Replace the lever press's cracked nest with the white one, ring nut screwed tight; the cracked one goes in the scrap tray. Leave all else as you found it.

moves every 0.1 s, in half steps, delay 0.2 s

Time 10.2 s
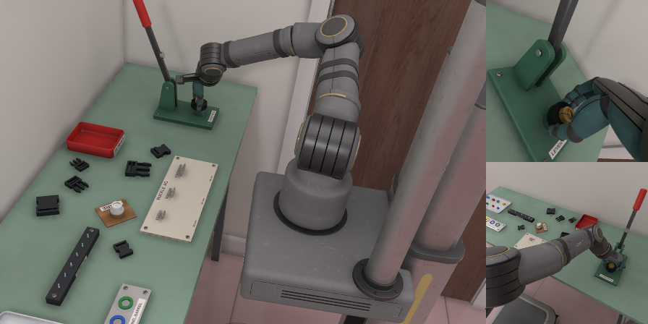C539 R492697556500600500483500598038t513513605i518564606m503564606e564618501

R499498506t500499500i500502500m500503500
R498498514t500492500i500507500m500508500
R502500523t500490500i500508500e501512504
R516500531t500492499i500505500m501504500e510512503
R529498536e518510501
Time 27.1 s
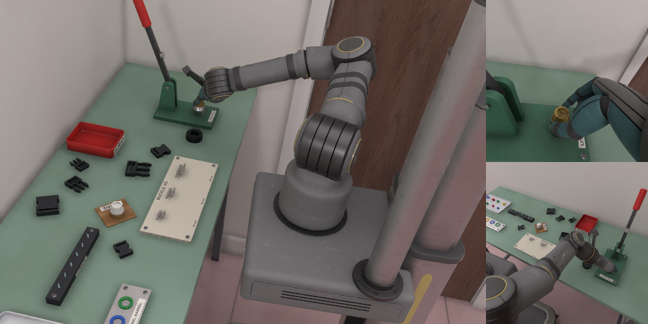C539 R493696555451582530552500585012t513522604i513556605m505536562e574628501

Rt500503500i500496500
Rt500501500i500498500
Rt500508499i501492498m500500498
Rt501513496i502487495m500500497
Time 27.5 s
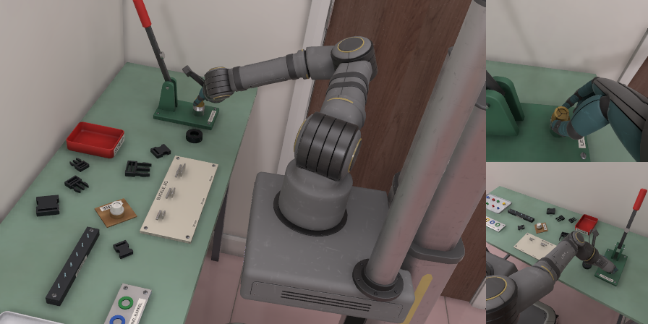C539 R493696555451582530552500585011t513523604i513555605m505536562e574628501

R499498498t501514496i502486495
R499486498t501515495i502485495m500500497
R495472496t501514496
R474460482500494500500m500500497
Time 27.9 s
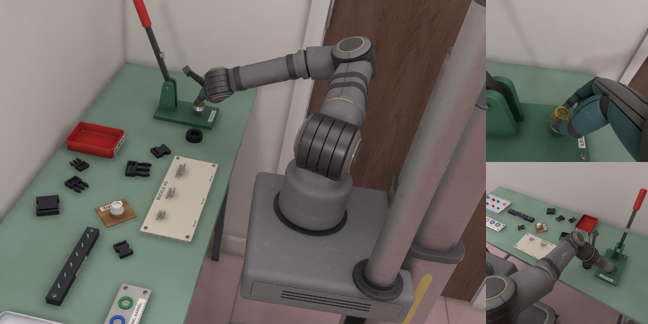C539 R493696555451582530552500585008t513524604i513554605m505536560e574628501

R448458461500486500500
R420466440500480500500
R402476426500474500500m500500497e451496512
R390484420500472500500e441504514
